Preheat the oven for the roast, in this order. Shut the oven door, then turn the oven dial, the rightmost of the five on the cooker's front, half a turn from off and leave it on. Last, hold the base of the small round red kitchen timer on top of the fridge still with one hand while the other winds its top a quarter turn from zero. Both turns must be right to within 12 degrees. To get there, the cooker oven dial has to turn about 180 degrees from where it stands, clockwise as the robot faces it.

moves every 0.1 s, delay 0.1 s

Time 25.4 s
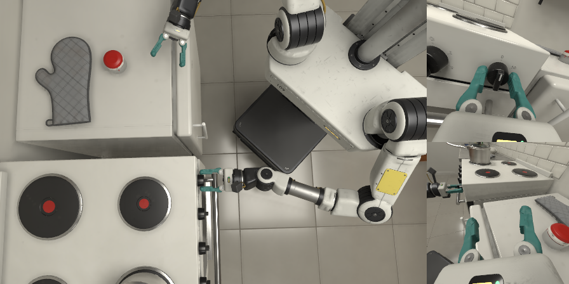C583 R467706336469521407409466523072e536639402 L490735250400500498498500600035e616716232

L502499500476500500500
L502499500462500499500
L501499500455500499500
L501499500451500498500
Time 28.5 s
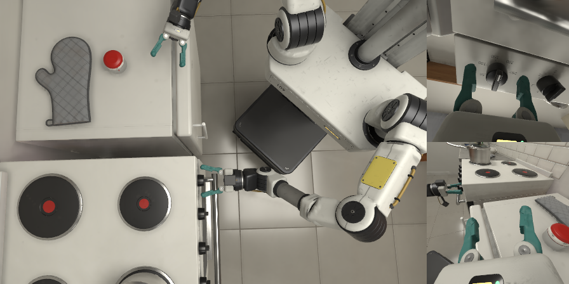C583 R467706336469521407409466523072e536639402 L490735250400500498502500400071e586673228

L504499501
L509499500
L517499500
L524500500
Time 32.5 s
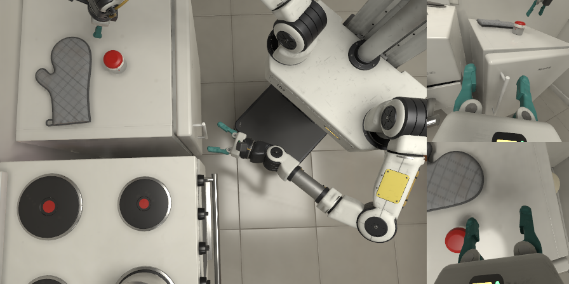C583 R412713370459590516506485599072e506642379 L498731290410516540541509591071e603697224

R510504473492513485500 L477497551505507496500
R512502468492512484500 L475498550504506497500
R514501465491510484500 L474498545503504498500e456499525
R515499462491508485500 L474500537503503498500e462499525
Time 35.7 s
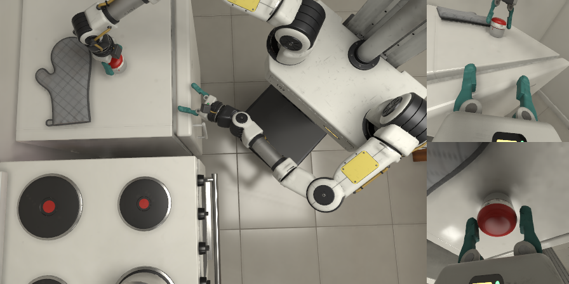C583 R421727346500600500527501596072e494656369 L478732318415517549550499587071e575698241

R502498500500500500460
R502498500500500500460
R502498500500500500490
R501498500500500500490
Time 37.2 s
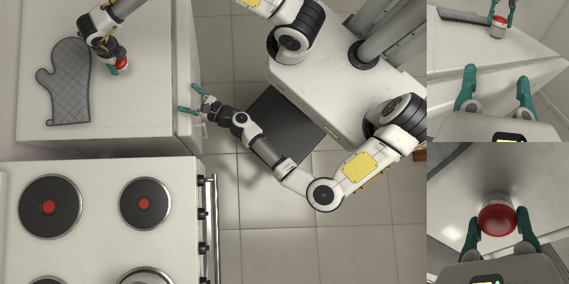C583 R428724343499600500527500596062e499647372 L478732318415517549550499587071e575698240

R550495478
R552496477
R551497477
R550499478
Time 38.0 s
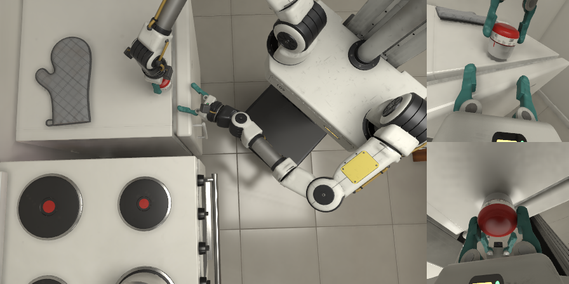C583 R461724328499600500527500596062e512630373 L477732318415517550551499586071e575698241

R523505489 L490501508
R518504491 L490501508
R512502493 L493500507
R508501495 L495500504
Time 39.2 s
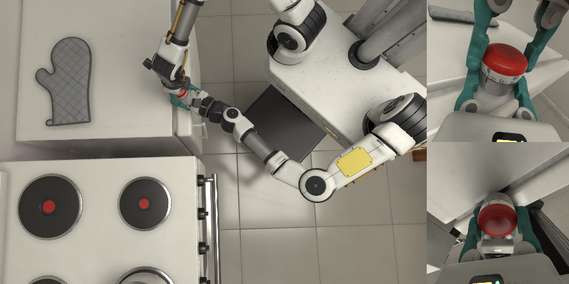C583 R472727322500600500527500596062e513627370 L471733323416517551552500586061e571700247

L501499499500500500490
L501499499500499500490
hold
hold
hold
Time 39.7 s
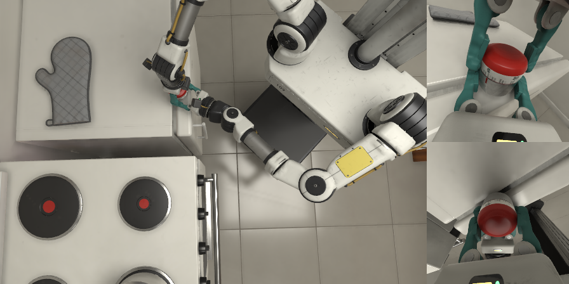C583 R472727322500600499527501596062e513627370 L471733322415518550551500586061e571699247

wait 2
R502498501500508500500
R502498501500518500500
R502498501500529500500
R502499500501535500500e501495492
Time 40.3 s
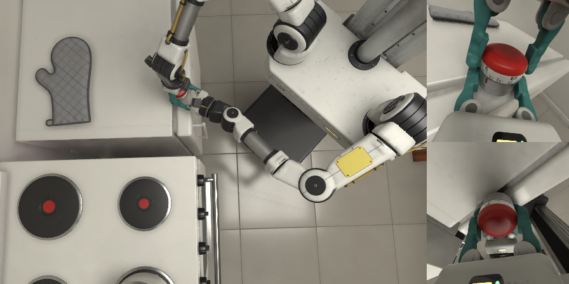C583 R472727322500600499546501589062e514626368 L471733323415518550551500586061e571699247

R502498501501538500500
R502498501500539500500
R502499501500539500500 L501499500500500500500
R502498501500539500500
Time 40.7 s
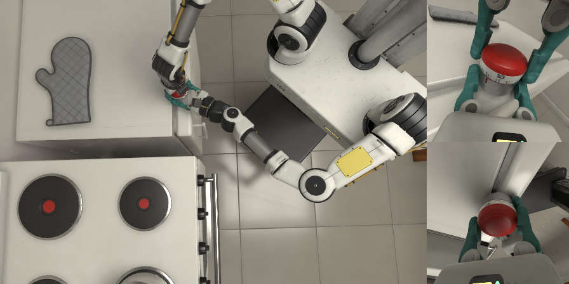C583 R472727322500600499584501555062e515624364 L471733323416517551551500586061e571700247

R502498501501539500500
R502498501501539500500
R502499500500540500500
R502499500500539500500
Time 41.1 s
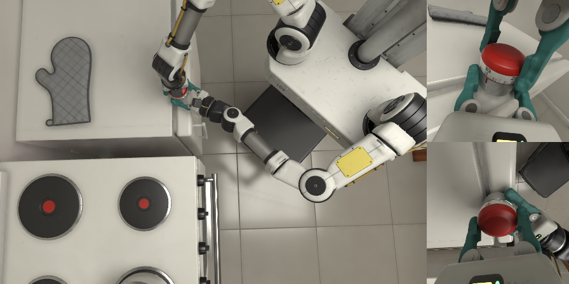C583 R472727322499600500600501506062e516621360 L471733323416517551552500586061e571700247

R502499500500533499500
R502498501500527499500
R502499501500516499500
hold
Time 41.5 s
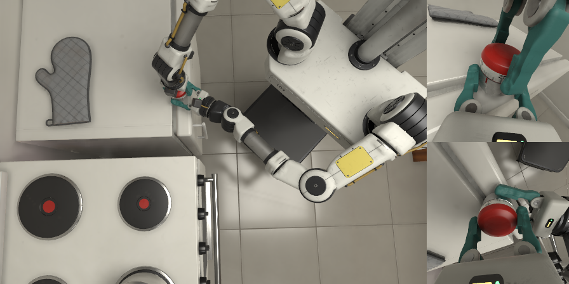C583 R472727322499600499596500472062e517620357 L471733323416518551552500586061e571700247

hold
hold
L501499500500500500500
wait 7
L501499500500500500511
hold
hold
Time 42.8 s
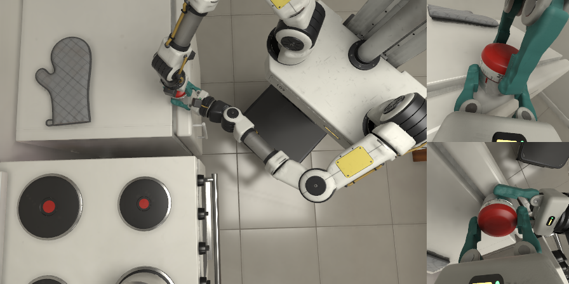C583 R472727322500600499595500469062e517620357 L471733323416518551552500586061e571699247

R502499500
R501498500 L502498500
R498497502 L505498497
R493496505 L509497494
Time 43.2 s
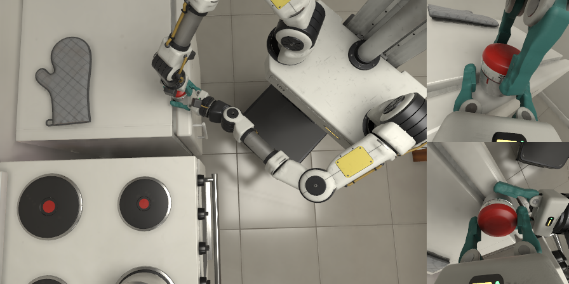C583 R472727322500600500595500469062e517620357 L471733323416518551552500586072e571699247

R484493510 L515495490
R474491514 L520494488
R463489519500501501500 L524493487
R455490522 L525494486
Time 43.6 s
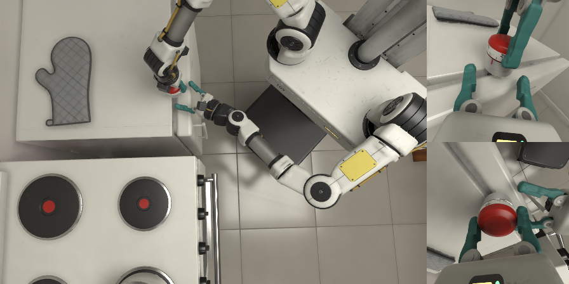C583 R466725325500600499595499469062e516622359 L476732319416518551552500586072e574698242

R450493524 L525493486
R447497525 L523494487
R447499526 L518495491
R447500525 L512496494
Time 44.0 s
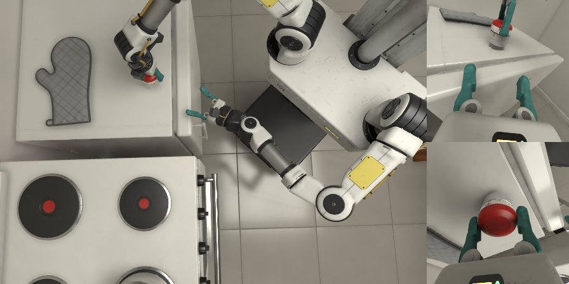C583 R445723335501600499595499469062e506632364 L486729313416518551551500586072e583695233

R451501523 L506497497
R457503520
R467506516 L502499500
R479508511
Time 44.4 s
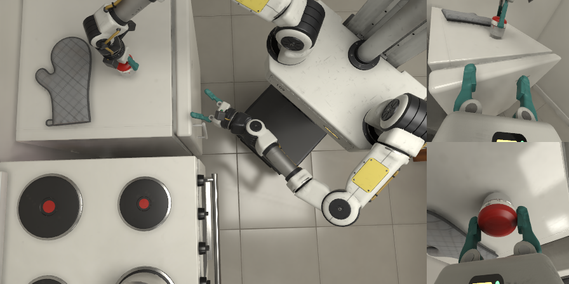C583 R428724343501600499595499469062e499642364 L488729312416518551552500586072e584695232

R488506506
R494503503
R498501501
hold
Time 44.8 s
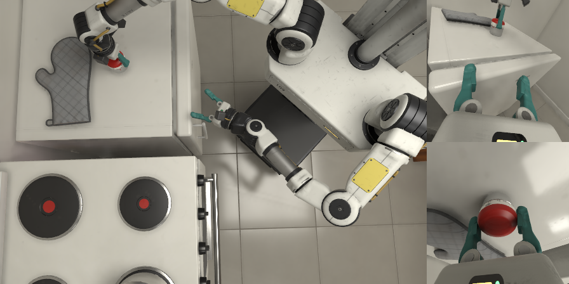C583 R421727347500600500595500469062e495649363 L488729312416518551552500586072e584695232

hold
R501499500500500500510
hold
hold
hold
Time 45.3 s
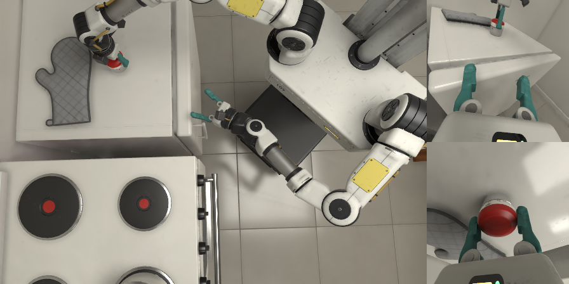C583 R421727347500600500595500469065e495650363 L488729312416518551552500586072e584695232

hold
hold
R502498499
R501492499e500502503
R502484500e502499506
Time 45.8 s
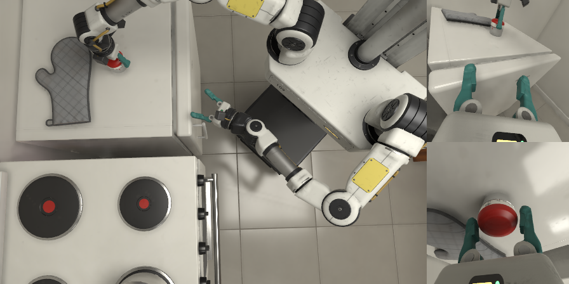C583 R421727346500600500595500469072e495650363 L488729312416518551552500586072e584695232

R506473501e506490507
R513465501
R521457500
R527456500
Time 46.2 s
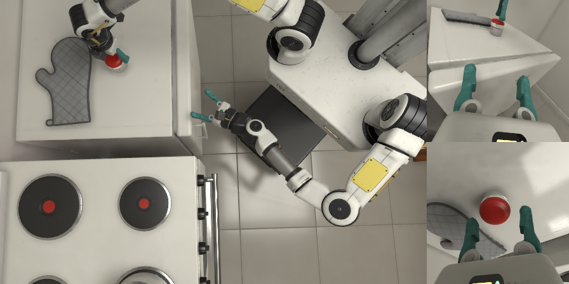C583 R424717347499600500595501469072e497646365 L488729312416518551552500586072e584695232

R525462501
R520473500
R511486500
hold
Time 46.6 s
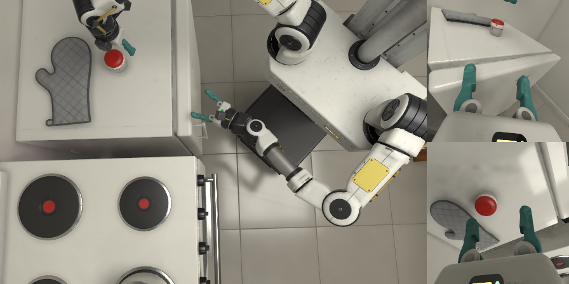C583 R432704347499600500595501469072e506634367 L488729312416518551552500586072e584695232

hold
hold
hold
hold
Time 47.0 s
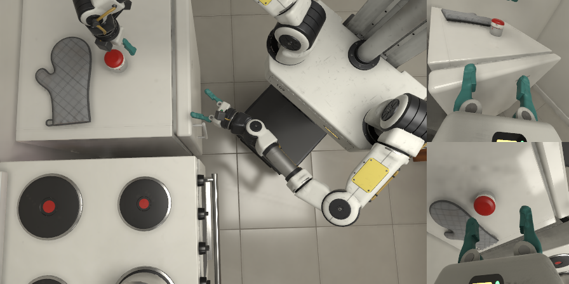C583 R432704347500600500595500469072e507633367 L488729312416518551552500586072e584695232

hold
hold
hold
hold
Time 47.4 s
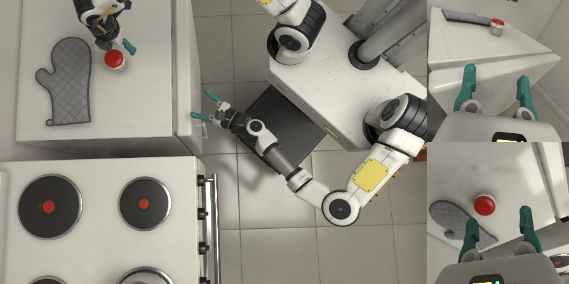C583 R432704347500600500595500469072e507633367 L488729312416518551552500586072e584695232

hold
hold
hold
hold
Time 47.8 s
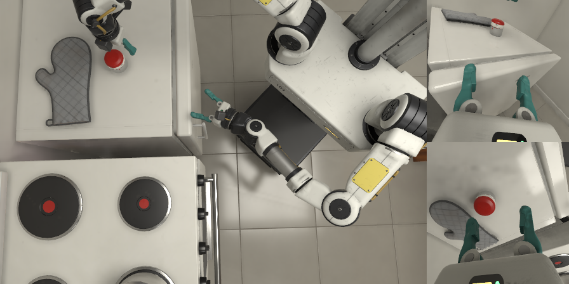C583 R432704347500600500595500469072e507633367 L488729312416518551552500586072e584695232

done
